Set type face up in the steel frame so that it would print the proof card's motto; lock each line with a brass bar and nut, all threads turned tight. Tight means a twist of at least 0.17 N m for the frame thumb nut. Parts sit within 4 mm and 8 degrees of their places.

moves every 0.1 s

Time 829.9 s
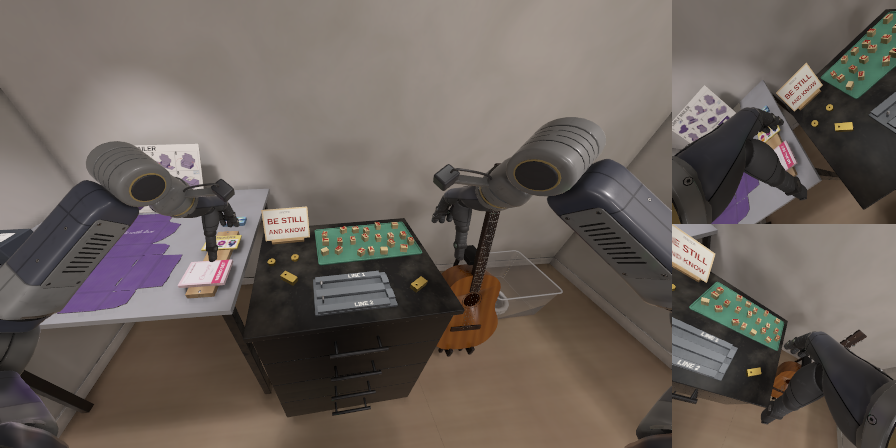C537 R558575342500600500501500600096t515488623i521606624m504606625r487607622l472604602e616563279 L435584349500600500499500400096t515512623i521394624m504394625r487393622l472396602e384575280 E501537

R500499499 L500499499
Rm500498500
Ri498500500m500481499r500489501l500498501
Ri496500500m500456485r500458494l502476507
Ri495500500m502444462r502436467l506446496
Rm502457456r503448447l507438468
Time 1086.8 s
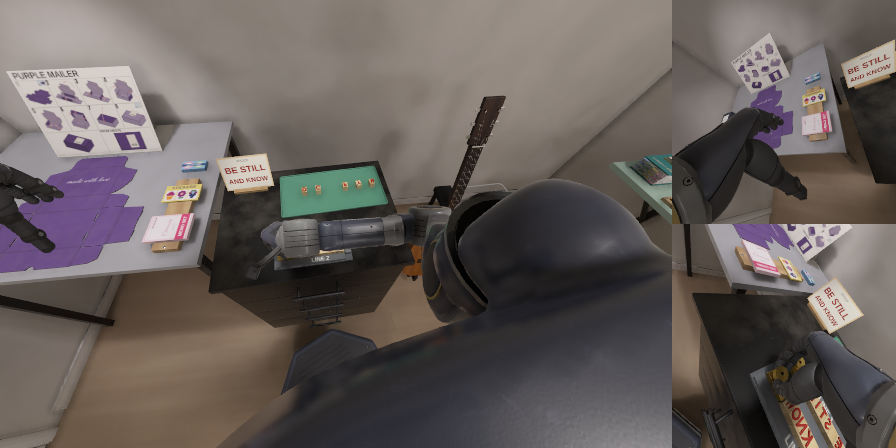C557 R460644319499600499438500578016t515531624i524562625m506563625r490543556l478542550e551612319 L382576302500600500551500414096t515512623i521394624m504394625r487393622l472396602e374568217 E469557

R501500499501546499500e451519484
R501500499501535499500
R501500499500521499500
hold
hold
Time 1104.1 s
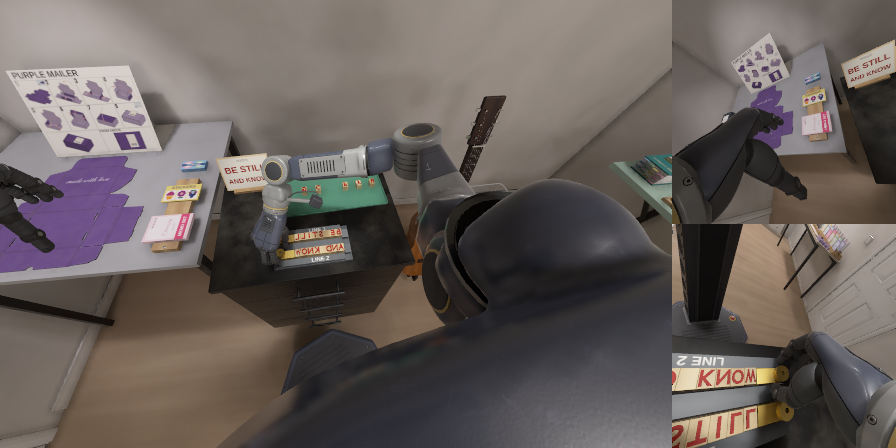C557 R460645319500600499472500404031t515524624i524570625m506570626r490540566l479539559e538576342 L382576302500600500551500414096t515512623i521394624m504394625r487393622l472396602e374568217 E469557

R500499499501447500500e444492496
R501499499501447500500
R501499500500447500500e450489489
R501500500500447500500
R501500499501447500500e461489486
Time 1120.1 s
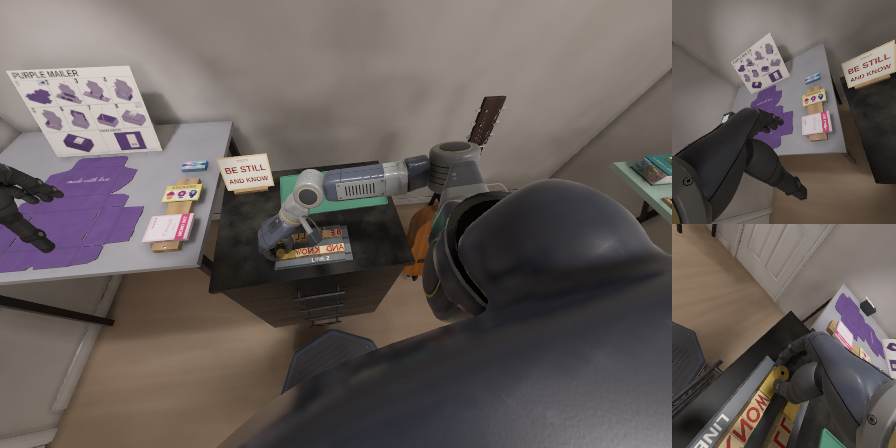C557 R461645319500600500405500470016t513531624i524563626m507563626r490543556l478542551e561583336 L382576302500600500551500414096t515512623i521394624m504394625r487393622l472396602e374568217 E469557

R501500499500539500500t505521493e510539477
R501500499500537500500
R501500500501533500500t508522493m499488495
R501499500501526499500
R501499500500513499500t510522493
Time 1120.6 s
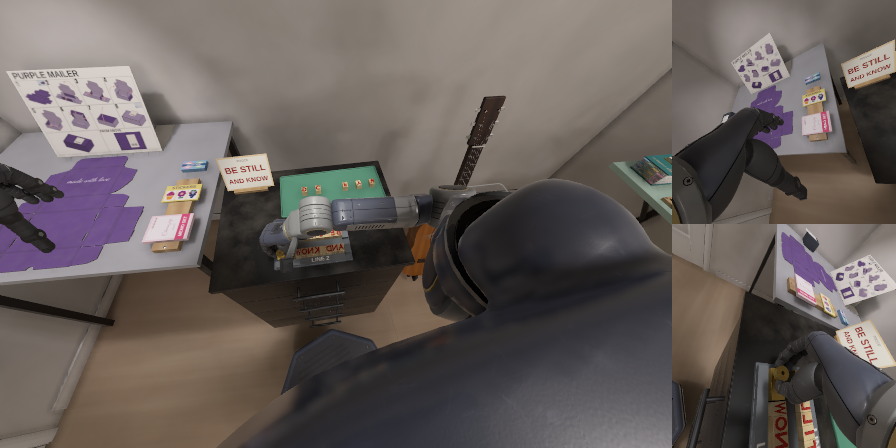C557 R460645319499600500405500532016t512532624i524562625m506564626r490543556l478542551e563601325 L382576302500600500551500414096t515512623i521394624m504394625r487393622l472396602e374568217 E469557

hold
hold
Rt507517494i498492497m500490495
R501500500501496500500t502507498i499497499m500496498
R501500500501483500500t499499500i500501500m500501500
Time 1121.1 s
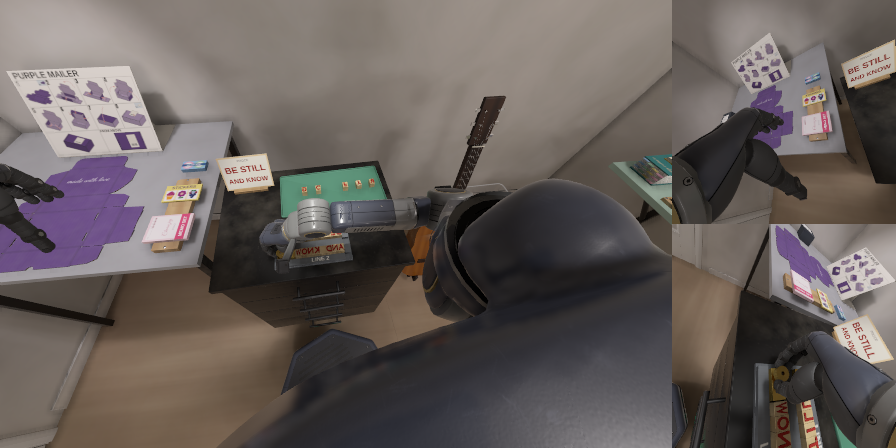C557 R460645319500600500405500532017t513531624i524562625m506564625r490543556l478542551e563602325 L382576302500600500551500414096t515512623i521394624m504394625r487393622l472396602e374568217 E469557

R502500500500471499500t500498500i500502500m500502500
R501500501500472500500t500497500i500503500m500503500
R500500500499478501500t500496500i500503500m500504500
R501499499499488500500t501494500i499506500m500505500r500498503l500499501
R501499499500496500500i499505500m500503500r500498506l500498505
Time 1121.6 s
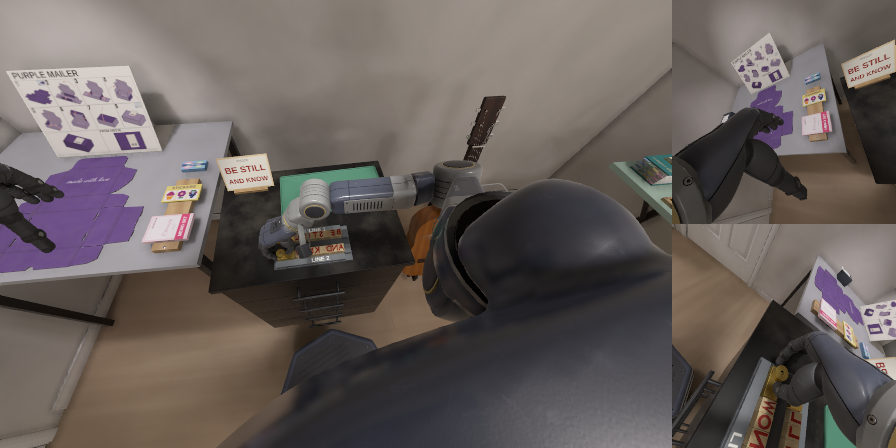C557 R460645319500600500400500491027t513526624i524567626m506569626r490542556l478541551e563589333 L382576302500600500551500414096t515512623i521394624m504394625r487393622l472396602e374568217 E469557

Rt502497500i499503500r500499505l500498504
Rr500500503l501499506
Rt501500500r500500502
Rr500500502l501500504
Rt500505500i500494500m500494500r500499504
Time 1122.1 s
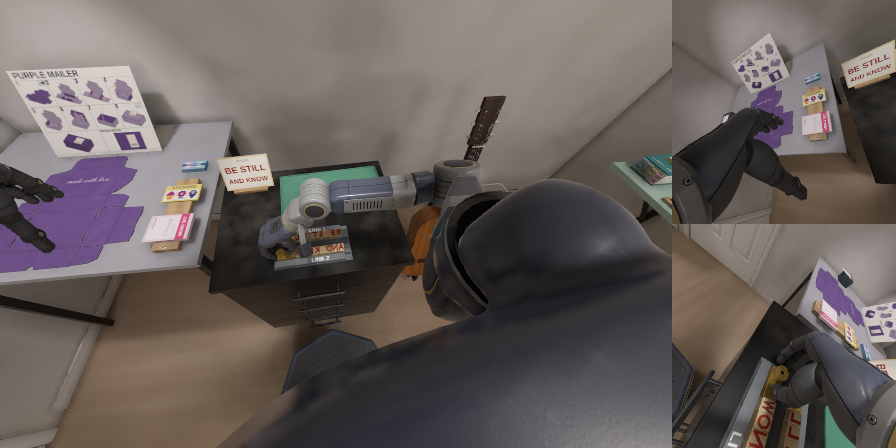C557 R460645319500600500400500490032t515523624i523570626m506570626r490541563l479539558e563589333 L382576302500600500551500414096t515512623i521394624m504394625r487393622l472396602e374568217 E469557

hold
Rt500505500i500494500m500494500
Rt500504500i500494500m500494500
Rt500504500i500498500m500497500
Rt500501500m500499499
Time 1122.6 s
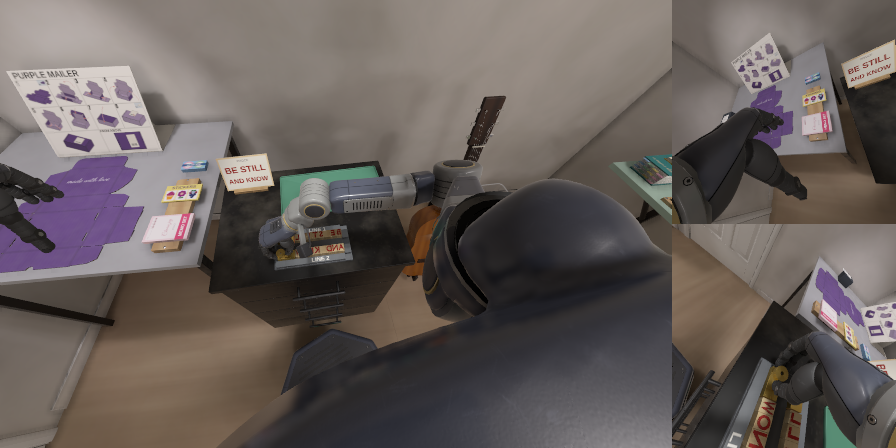C557 R460645319500600500400500490020t515529625i524564626m506563626r490540566l479539559e563589333 L382576302500600500551500414096t515512623i521394624m504394625r487393622l472396602e374568217 E469557

Rt501508498i499494498m500495498
Rt502517494i499489496m499490495r500500498l500500497
Rt503524491i498486495m499487494r500500497
hold
R502499499500509500500i498487496m500488495r500500497l501501498
R502500498500525500500r500500497l501501498
R501500498500537500500l501501498
